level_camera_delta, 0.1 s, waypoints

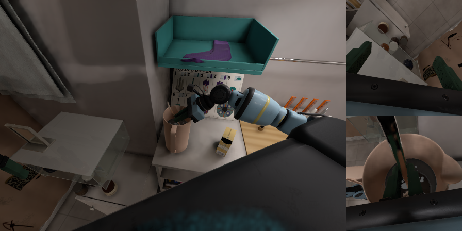R 17 433 414, -76 65 2, 3 0 100, 12. L -454 362 119, 0 100 0, -93 0 -37, 110. Base. Camera 642, 0 71 70, 100 0 0

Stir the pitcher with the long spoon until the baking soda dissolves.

R495495510506500504488 L500500500 B499500500
